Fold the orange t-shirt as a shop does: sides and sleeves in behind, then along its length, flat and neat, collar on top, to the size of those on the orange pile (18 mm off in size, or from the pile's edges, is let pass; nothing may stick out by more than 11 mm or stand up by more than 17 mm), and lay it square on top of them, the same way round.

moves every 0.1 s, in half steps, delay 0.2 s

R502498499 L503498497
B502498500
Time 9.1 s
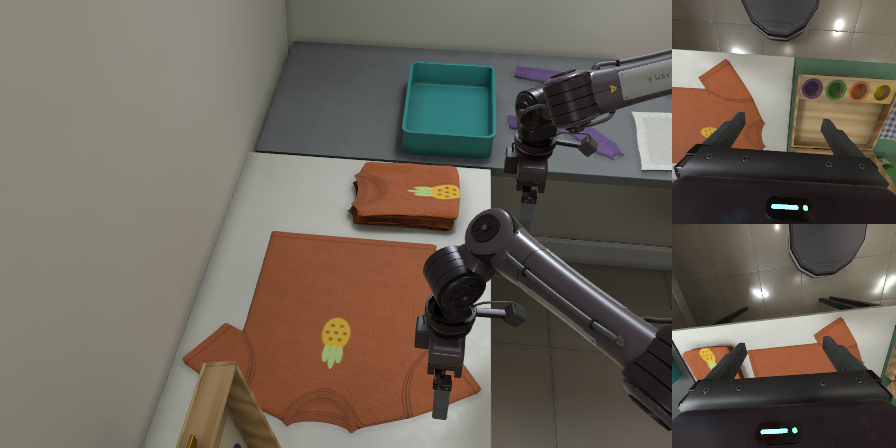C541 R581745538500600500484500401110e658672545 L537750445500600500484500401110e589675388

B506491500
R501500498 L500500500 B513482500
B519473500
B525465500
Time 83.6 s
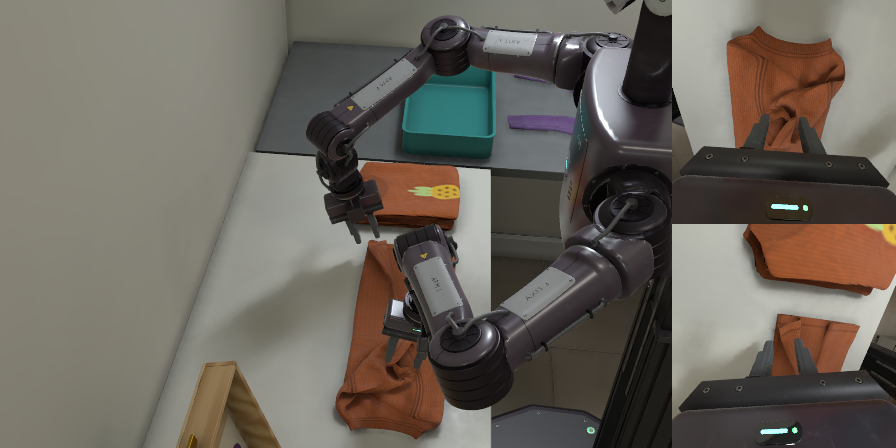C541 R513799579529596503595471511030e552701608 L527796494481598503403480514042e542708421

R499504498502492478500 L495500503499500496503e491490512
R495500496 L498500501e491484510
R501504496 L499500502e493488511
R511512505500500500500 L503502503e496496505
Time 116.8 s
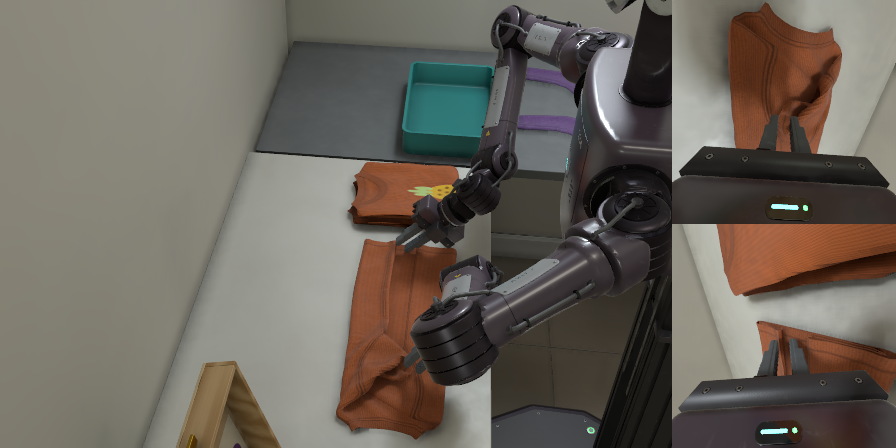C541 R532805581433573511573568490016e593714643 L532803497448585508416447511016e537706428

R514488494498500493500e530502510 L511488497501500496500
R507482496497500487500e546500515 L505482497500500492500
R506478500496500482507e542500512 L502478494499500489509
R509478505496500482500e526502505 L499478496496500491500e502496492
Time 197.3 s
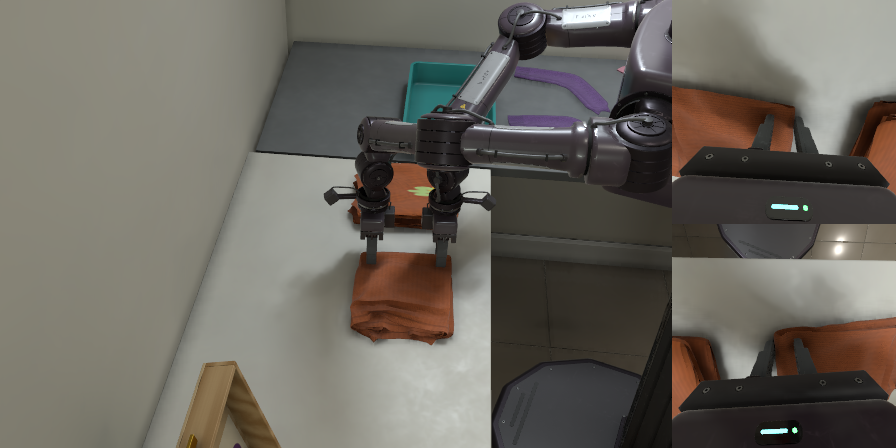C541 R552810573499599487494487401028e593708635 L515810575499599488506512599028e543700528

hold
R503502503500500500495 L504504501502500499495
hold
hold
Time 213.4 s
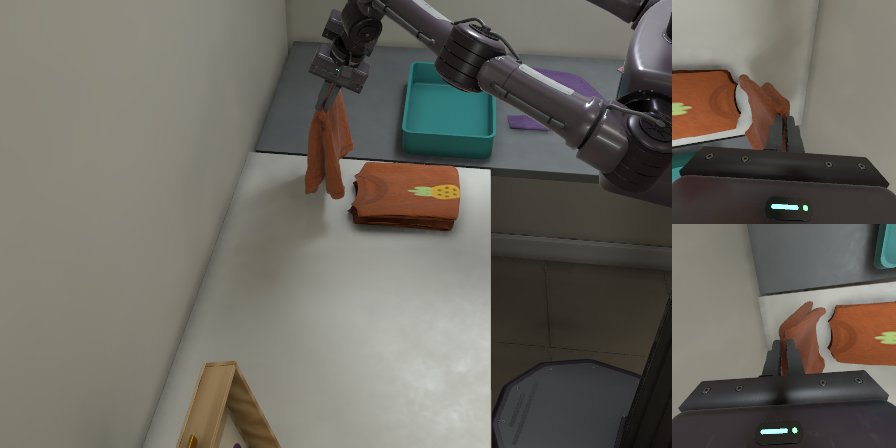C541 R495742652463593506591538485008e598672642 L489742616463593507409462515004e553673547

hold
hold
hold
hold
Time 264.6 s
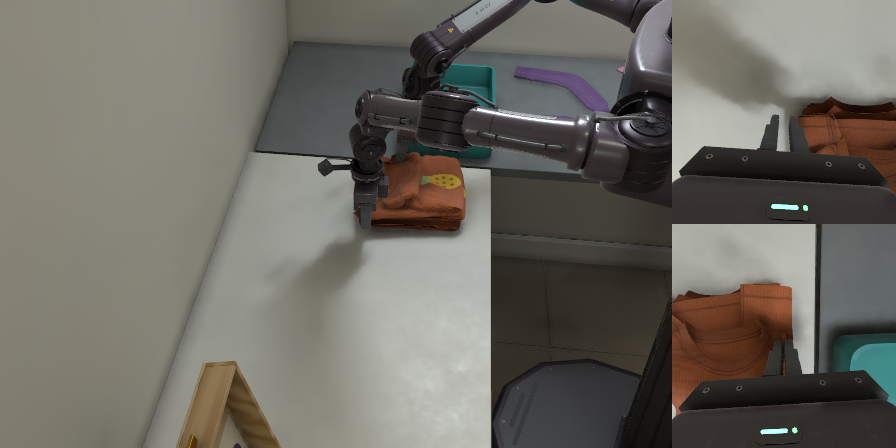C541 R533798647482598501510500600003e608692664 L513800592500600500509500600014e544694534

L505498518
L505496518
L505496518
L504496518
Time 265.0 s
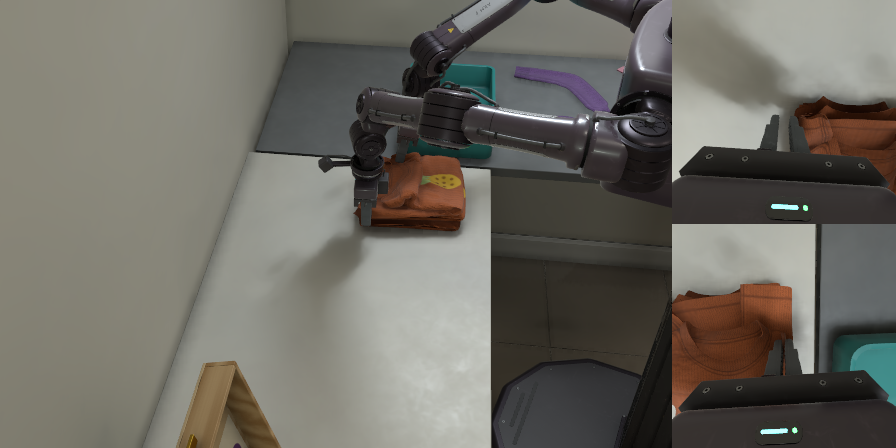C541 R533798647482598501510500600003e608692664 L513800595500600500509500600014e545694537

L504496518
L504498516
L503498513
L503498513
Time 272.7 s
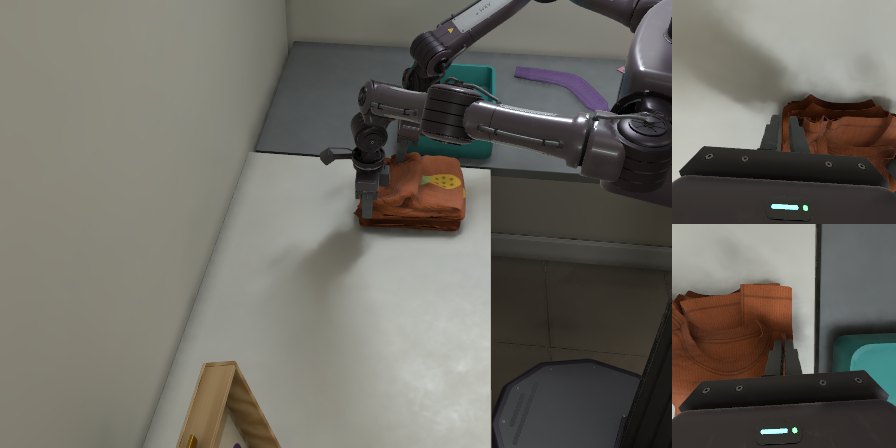C541 R533798647482598501510500600003e608692664 L514799600500600500509500600014e547695541

L500470492
L503460497
L502460501
L502474501e504484507
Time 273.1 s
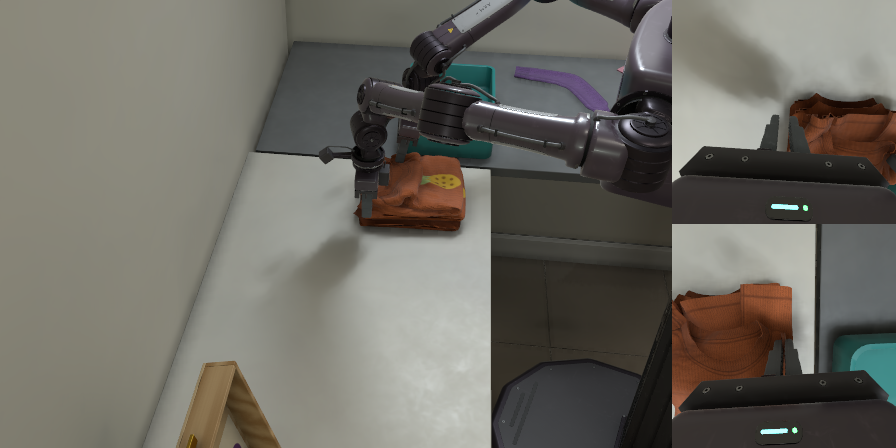C541 R533798647482598501510500600003e608692664 L513796597500600500509500600014e545692537

hold
L502498499
hold
hold
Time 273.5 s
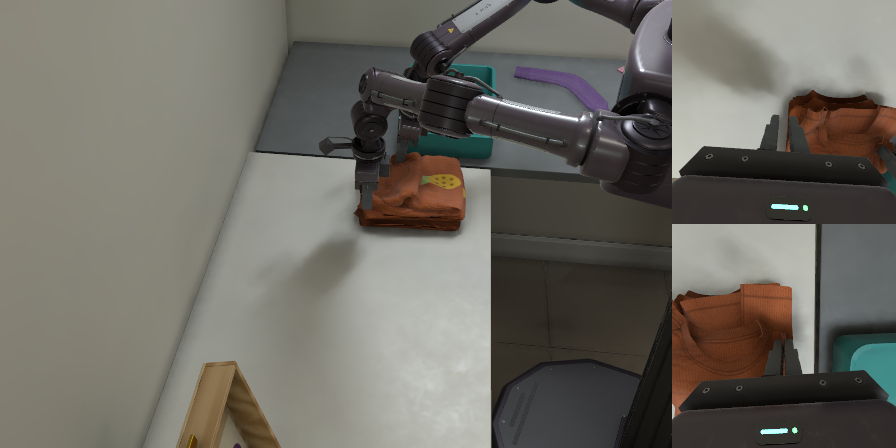C541 R533798647482598501510500600003e608692664 L513791597500600500509500600014e545688536

L505502520
L507504541
L509504552
L507502552
L507504550
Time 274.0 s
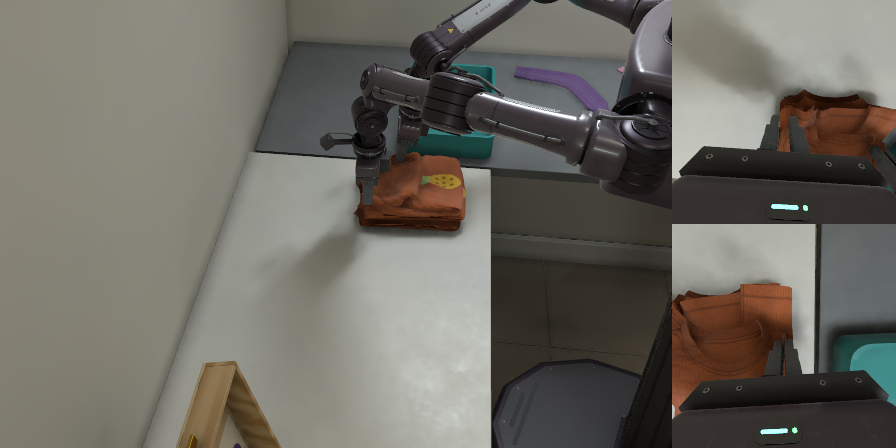C541 R533798647482598501510500600003e608692664 L514791603500600500509500600014e547690541

L506506545
L505524526
L502538507
L501532496
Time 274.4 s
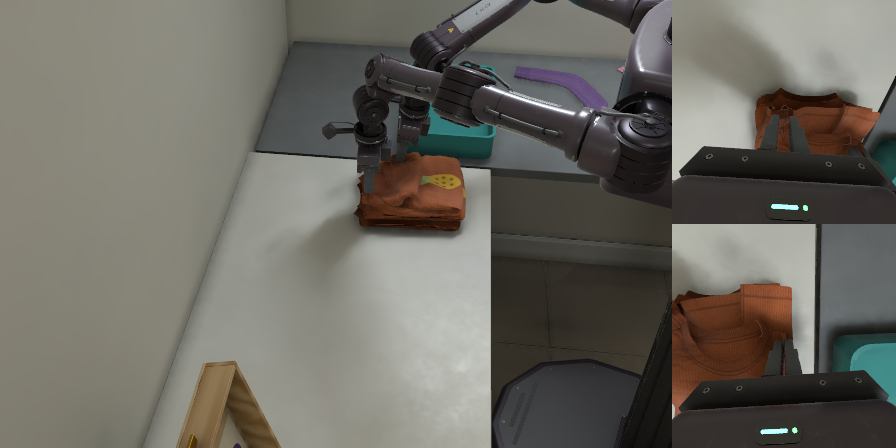C541 R534798647482598501510501600003e608692664 L515793614500600500509500600014e553694553

L501516496
L501508496500500500497
L504506495500500500496
L504504495500500500509
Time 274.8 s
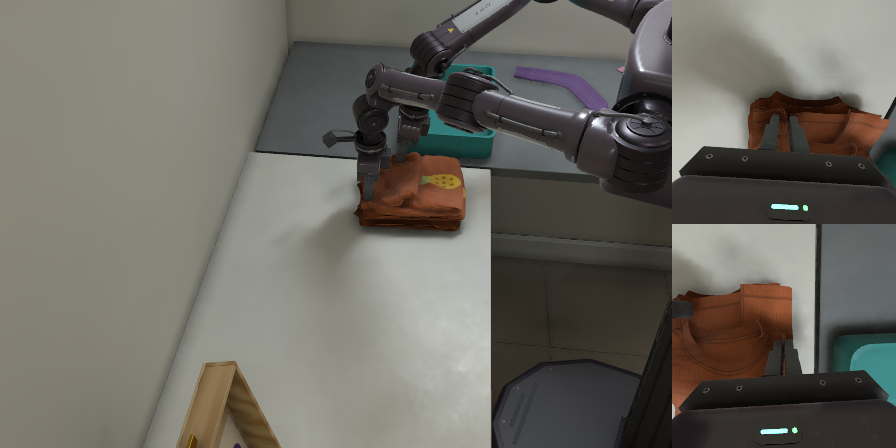C541 R533798647482598501510500600003e608692664 L515799614500600500509500600014e556700556

L503498497
L503486497
L503472497
L502464494
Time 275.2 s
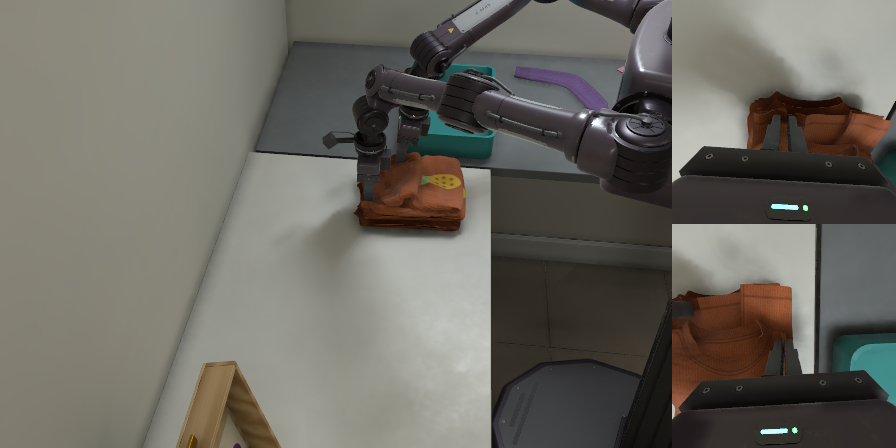C541 R533798647482598501510501600003e608692664 L515799614500600500509500600010e556700557

L502464492
L501478480
L500492463
L499500456
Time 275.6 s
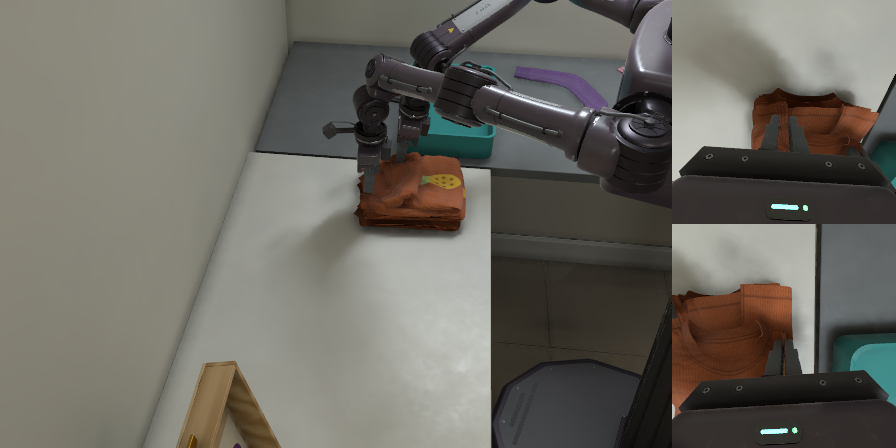C541 R533798647482598501510501600003e608692664 L515793614500600500509500600013e554695554

L499502458
L499522473
L501538490
L502534499
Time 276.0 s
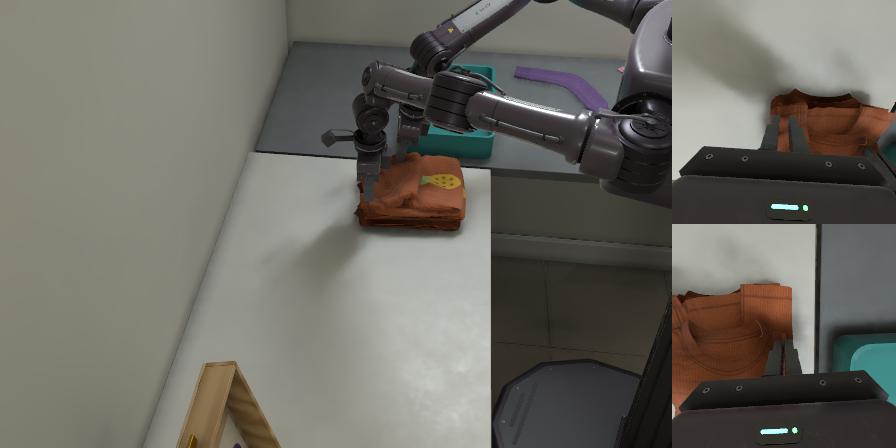C541 R533798647482598501510500600003e608692664 L514793605500600500509500600013e549692545

L502516501
L502508499
L501506498
hold
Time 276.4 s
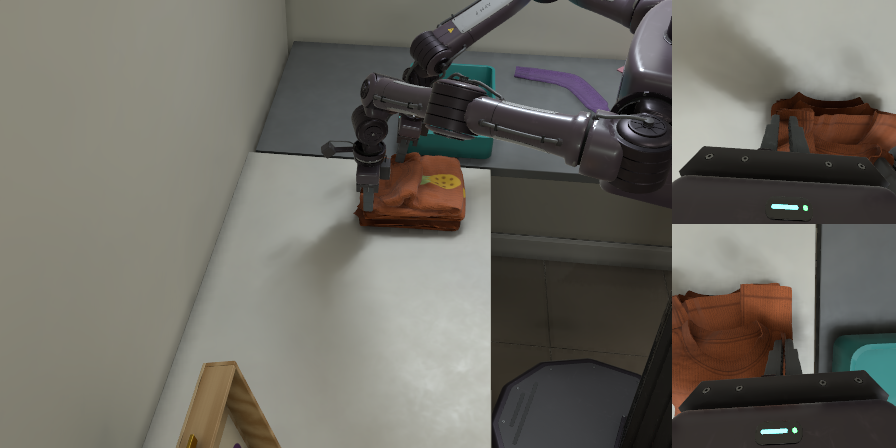C541 R533798647482598501510501600003e608692664 L514799605500600500509500600013e549696546

L503500497
L503486497
L502472499
L502464499
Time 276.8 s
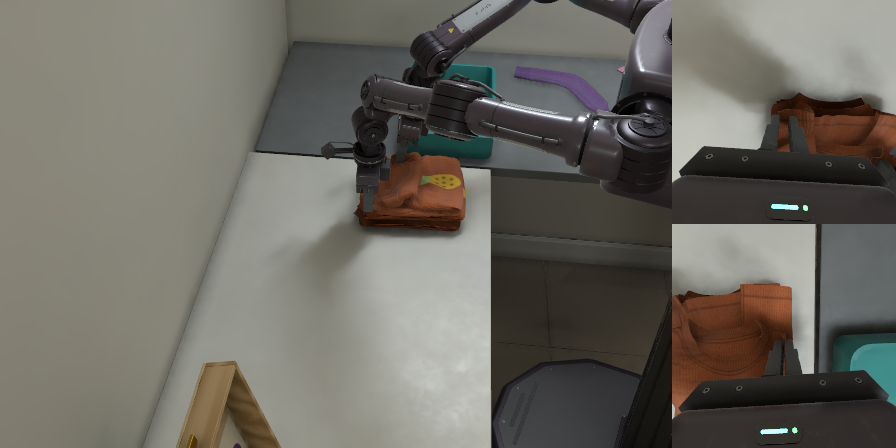C541 R534798647482598501510500600003e608692664 L514799605500600500509500600013e549697546

L504464495499500502500
L510460480500500506500
L519460468502500509500e482458452
L515472475502500507500
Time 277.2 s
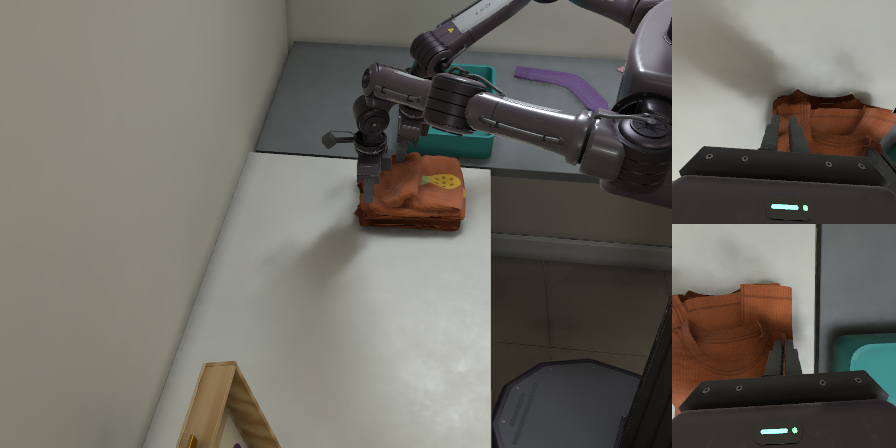C541 R533798647482598501510501600003e608692664 L515792604499600500509500600013e548692544

hold
hold
hold
hold
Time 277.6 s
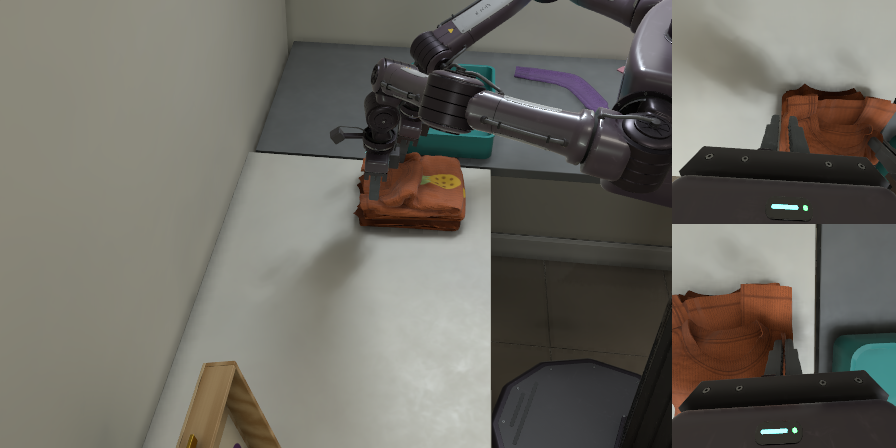C541 R533798647482598502510500600003e608692664 L517787600495600501509499600013e546686536

hold
hold
L524498502499500504513
L545494508500500506525
L553492510500500506500
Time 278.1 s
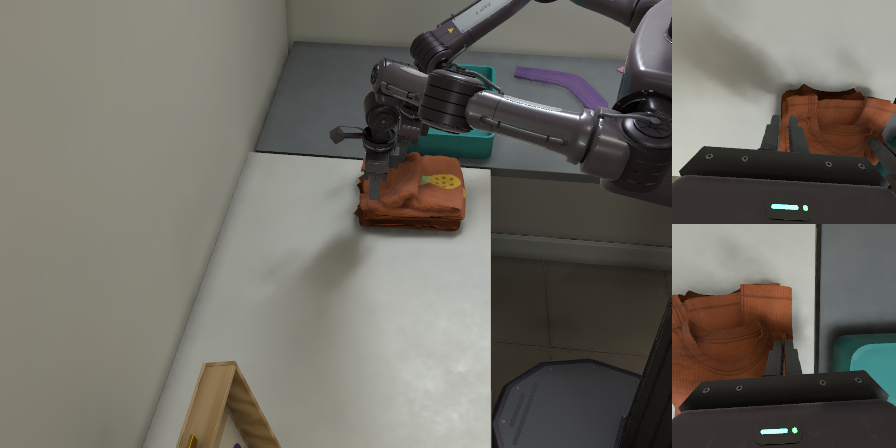C541 R533798647482598501510500600003e608692664 L517787600495600501509499600013e546686536

L550496507500500506500
L532510505
L515522500
L505530497
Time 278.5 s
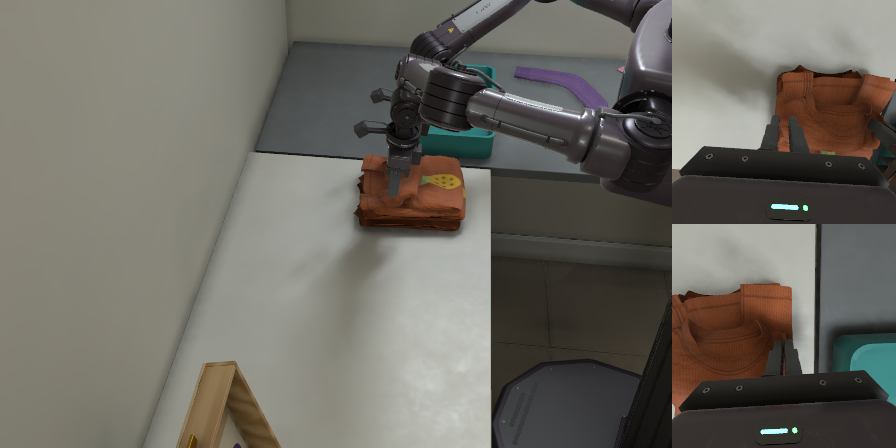C541 R534798647482598501510500600003e608692664 L528786603490599501510500600013e546684536

L504530499
L504528499
L504526499
L502516499
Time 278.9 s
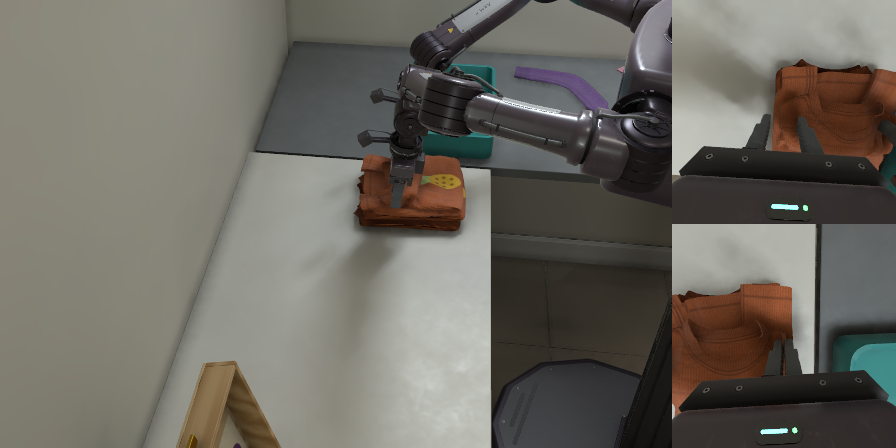C541 R533798647482598501510500600003e608692664 L529792603490599501509500600038e546688537

hold
hold
L502498499500500500493
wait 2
L501500498
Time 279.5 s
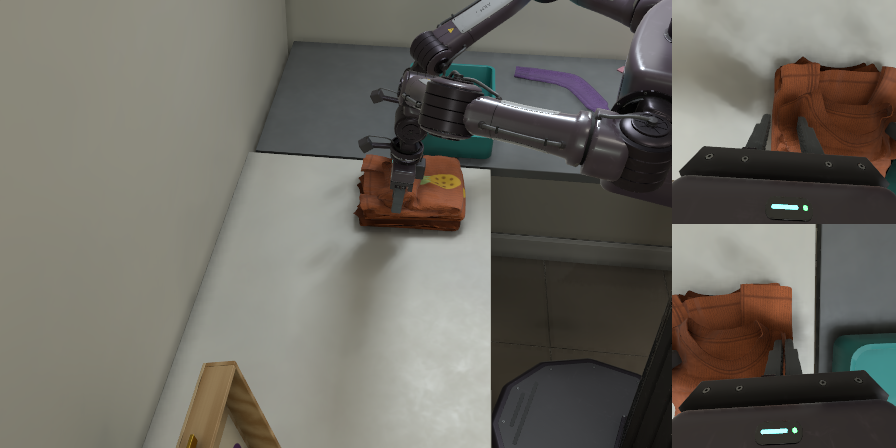C541 R533798647482598501510500600003e608692664 L529796603490599501509500600038e546690538

L501500498500500500493
hold
L501500498500500500492
L501502498
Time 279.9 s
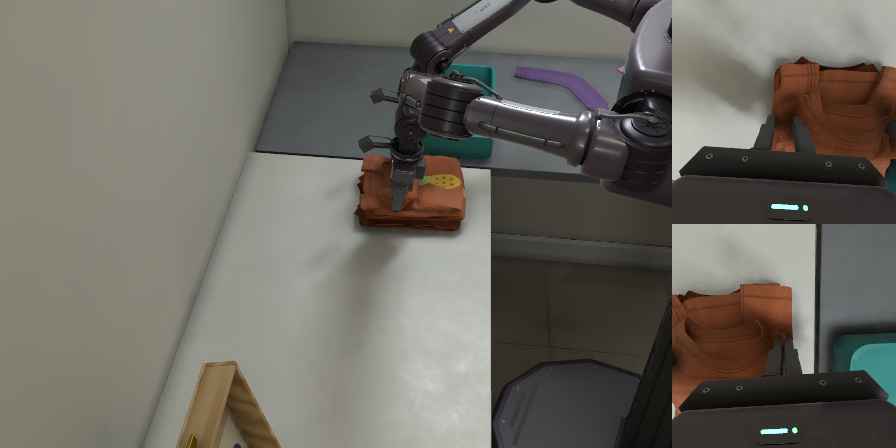C541 R533798647482598501510501600003e608692664 L529796603490599501510500600024e546690538

hold
hold
L502500499500500500494
hold
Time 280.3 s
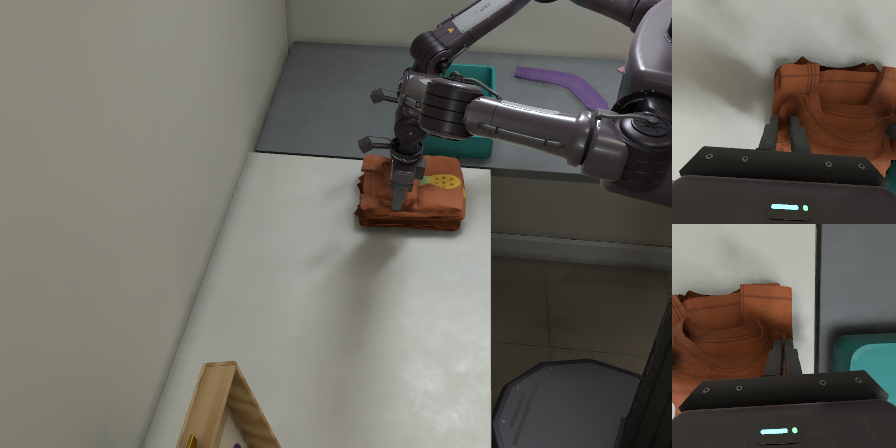C541 R533798647482598501510501600003e608692664 L529796603490599501510500600016e546690538

L503500497500500500497
L501500496
L501500498500500500504
L501500498500500500495
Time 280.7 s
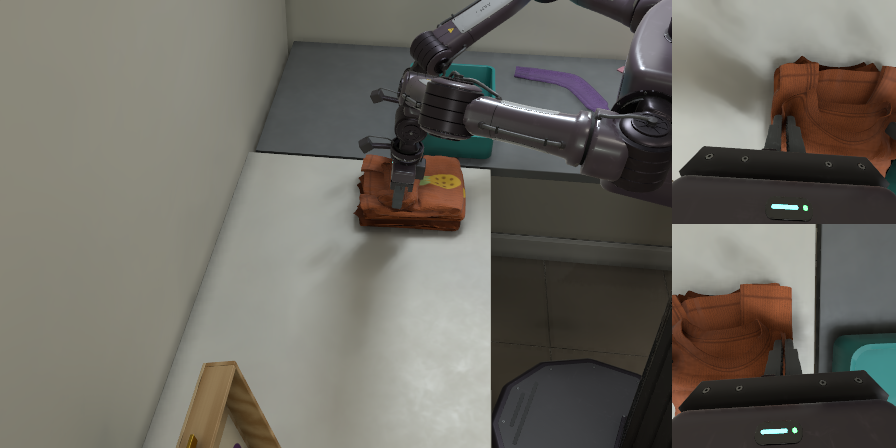C541 R533798647482598501510501600003e608692664 L530796603490599501510500600006e546690538

hold
hold
hold
hold
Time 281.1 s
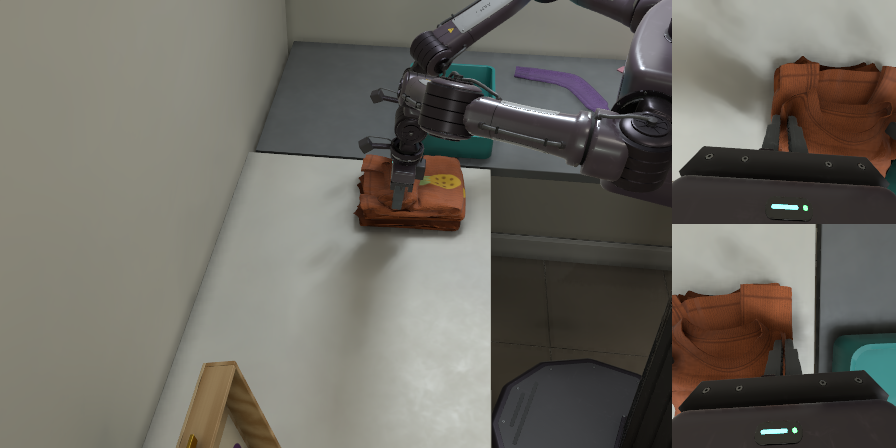C541 R533798647482598501510501600003e608692664 L530796603490599501509500600005e546690538

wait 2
L501502496
hold
L501504496
hold
L501504498
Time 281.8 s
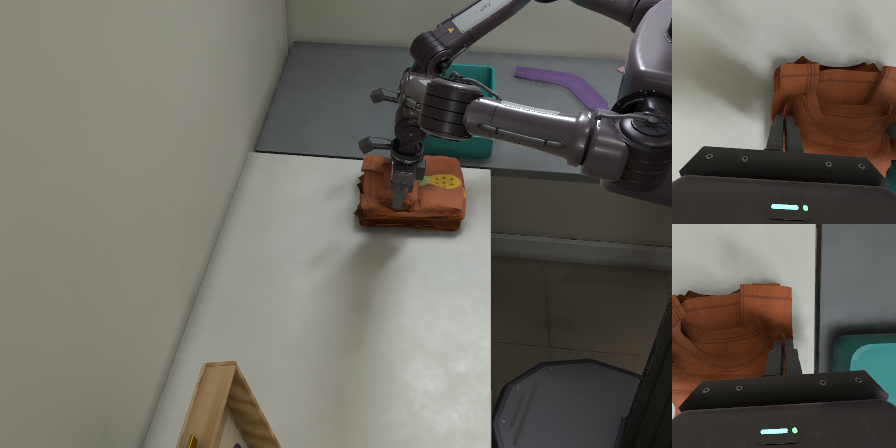C541 R533798647482598501510501600003e608692664 L530797603490599502509499600003e546691538

L501508498
L501510496
L501508496
L501508496
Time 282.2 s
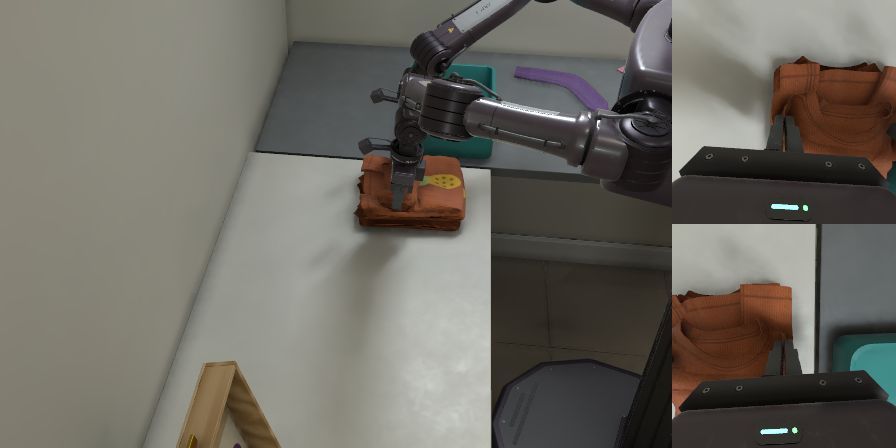C541 R534798647482598501510501600003e608692664 L529797603490599502509499600003e546691538

hold
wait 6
R503496497
R502488499501500498514
R503490505
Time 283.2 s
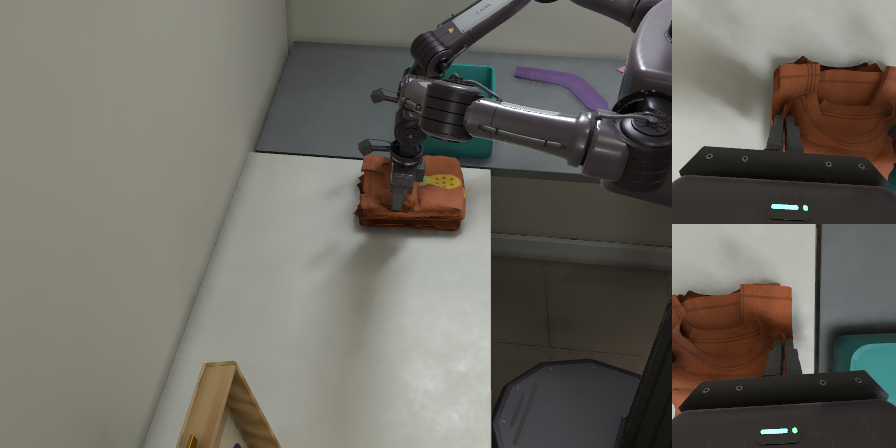C541 R534798647482598501510501600003e608692664 L529798603490599502509499600003e546692538

R502494509502500501520
R504494509
R503492505
R501486502
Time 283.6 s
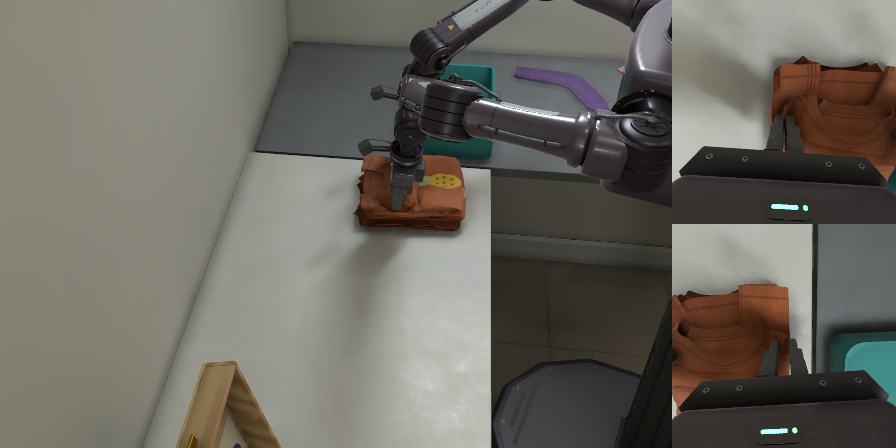C541 R534797648483598502510500600021e609691665 L529798603490599502509499600003e546692538

R500478500
R498462501
R489454501498500499495
R467474493493500496500
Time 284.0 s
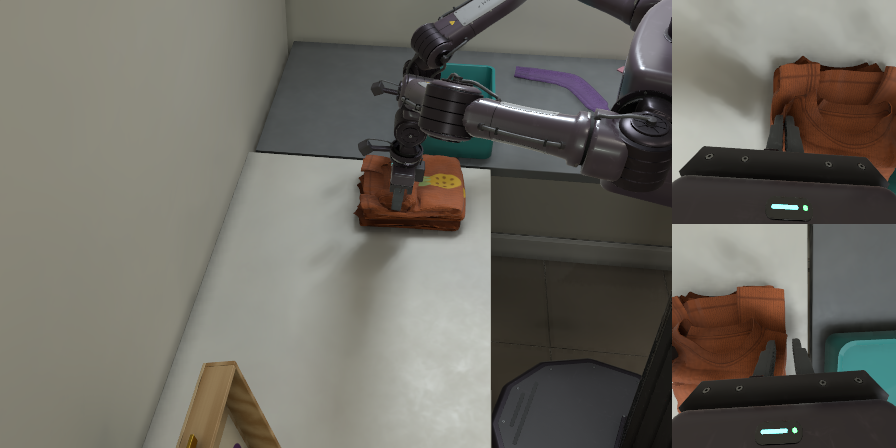C541 R534794649483598502510500600023e609689665 L529798603490599502509499600003e546692538

R446500483489498493490
R437512479488498492500
R442514478488500492500
R463516484491500495500
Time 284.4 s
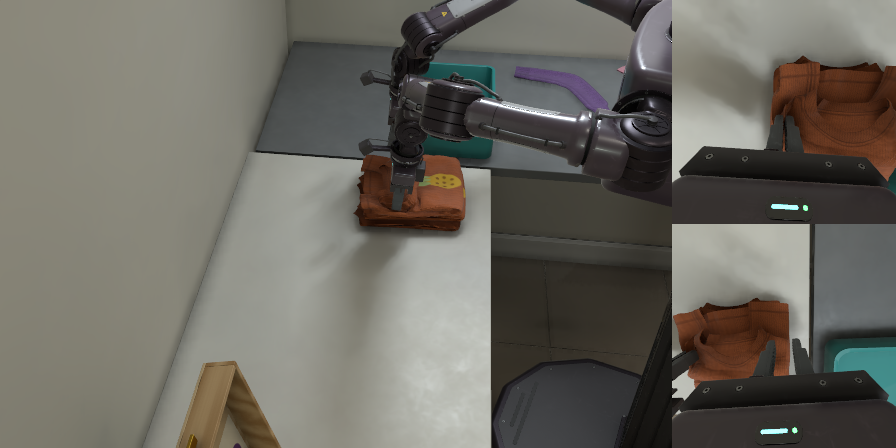C541 R527789648485599497509504599023e605689660 L529798603490599501509500600003e546692538

R482520489
R493524496
R495524495
R497520495
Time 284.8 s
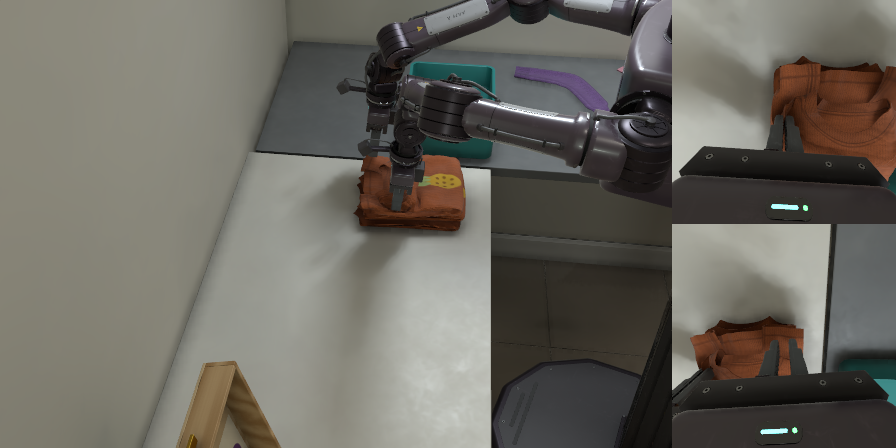C541 R518793645489599490509511599013e597696647 L529798603490599502509499600003e546691538

R501514496
R503512497
R505510497
R504504493
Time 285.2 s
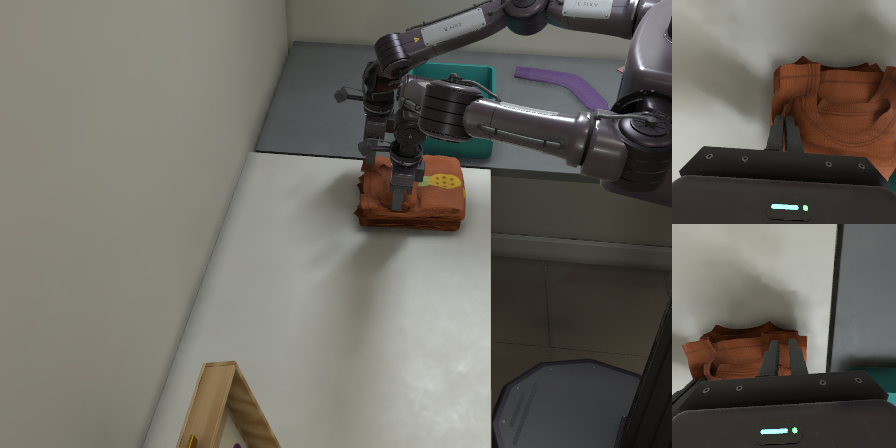C541 R516798644489599490509511599013e595700644 L529798603490599502509499600003e546691538

R503500488
R502500486
R502500486
R504498486
